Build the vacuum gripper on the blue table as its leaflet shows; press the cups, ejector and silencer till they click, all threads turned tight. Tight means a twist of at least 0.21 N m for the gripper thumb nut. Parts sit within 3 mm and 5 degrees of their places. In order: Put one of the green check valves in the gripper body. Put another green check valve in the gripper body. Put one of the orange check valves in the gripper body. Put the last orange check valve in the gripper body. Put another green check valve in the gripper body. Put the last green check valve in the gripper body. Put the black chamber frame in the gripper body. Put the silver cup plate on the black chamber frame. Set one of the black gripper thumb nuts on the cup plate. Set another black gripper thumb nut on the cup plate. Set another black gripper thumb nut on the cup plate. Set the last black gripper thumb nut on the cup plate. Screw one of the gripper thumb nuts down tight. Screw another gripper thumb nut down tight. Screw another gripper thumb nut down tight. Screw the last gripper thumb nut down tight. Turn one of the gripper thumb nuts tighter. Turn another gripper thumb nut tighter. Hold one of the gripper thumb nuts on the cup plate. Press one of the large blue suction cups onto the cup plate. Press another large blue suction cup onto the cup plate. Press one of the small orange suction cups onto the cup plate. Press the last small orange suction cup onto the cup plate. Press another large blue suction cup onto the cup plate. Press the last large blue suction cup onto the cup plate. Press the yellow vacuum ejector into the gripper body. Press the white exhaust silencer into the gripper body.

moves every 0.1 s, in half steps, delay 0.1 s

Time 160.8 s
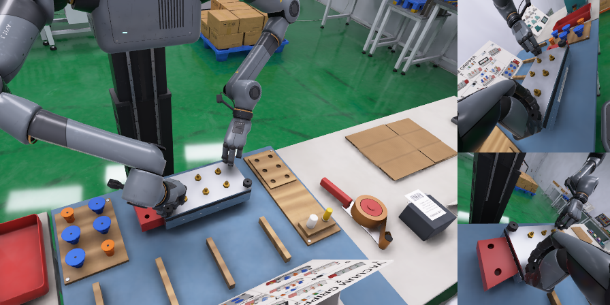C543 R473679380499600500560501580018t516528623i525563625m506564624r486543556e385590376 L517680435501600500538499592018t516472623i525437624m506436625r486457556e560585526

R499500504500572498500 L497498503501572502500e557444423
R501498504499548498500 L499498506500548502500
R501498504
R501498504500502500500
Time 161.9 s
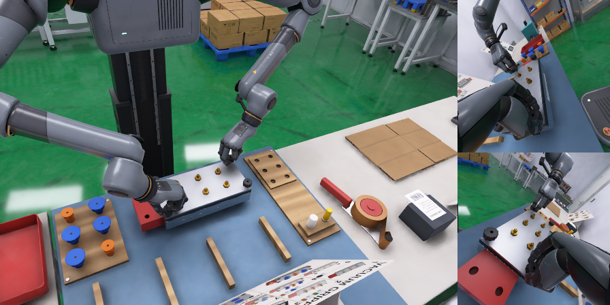C543 R473679380500600501585500553018t516528623i525562625m506564624r486543556e378590379 L518679436500600500568500573018t516472623i525437624m506436625r486457556e568577515

R502500500498550500500 L500500502500552498500
R502500499500560500500e459536546 L501498502502560499500e527462418
R502500499500564500500t505521494 L503498503502564499500
R504500499498574500500 L503498503502576500500
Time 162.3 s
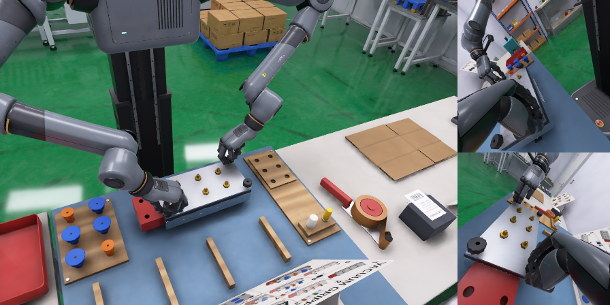C543 R474679380499600501599500514018t516528623i525563625m506564624r486543556e369597388 L518679435501600500592499540018t518471623i525436625m506437625r486457556e573571499

R506500499498586500500 L503498503502586500500
R506498499498598500500 L503498503502598500500
R506498499498610500500 L503498503502610499500
R504498499498616500500 L501500502502614499500
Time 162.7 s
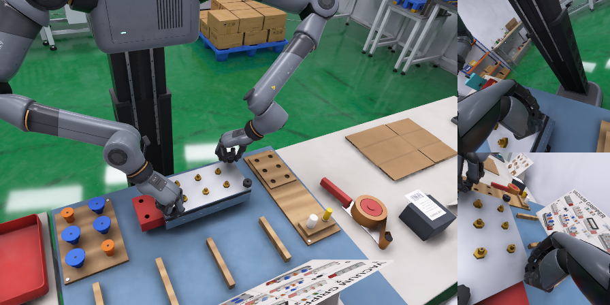C543 R474679380500600502584501446018t518528624i525562625m506563624r486543556e368618415 L518679435500600499595500469018t518471623i525436625m506437625r486457556e573575484

R505498497498618500500 L502500500502616499500
R507498497498618501500e605558613 L503500503500616498500e477516413
R505498497498618501500t502520494m500495498e611538571 L502500500500616498500t501482494m500510496
R504496499498588501500t501510498i500495499m500497499e583520523 L502500500500588498500t501491498i500504499m500504498
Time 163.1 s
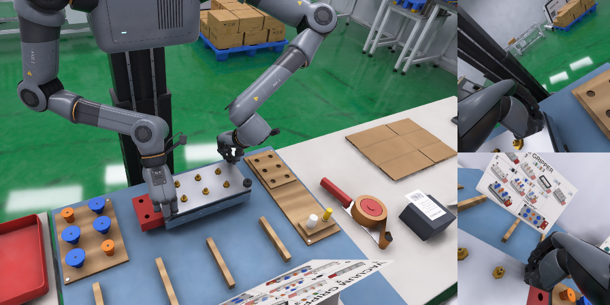C543 R474679379501600501513501401018t517527624i525562625m506563624r486543556e387630439 L518679435500600499538499407018t518472624i525437624m506437625r486457556e568579466

R506496499498540501500t501500500i500501500m500501500 L502500500500540498500t500499500i500499500m500499500
R504496499500510502500t501499500 Lt500501500i500498500
Rt501499500i500502500m500502500 Li500498500m500498500
Rt501499500i500503500m500502500 Lt501501500i500498500m500498500
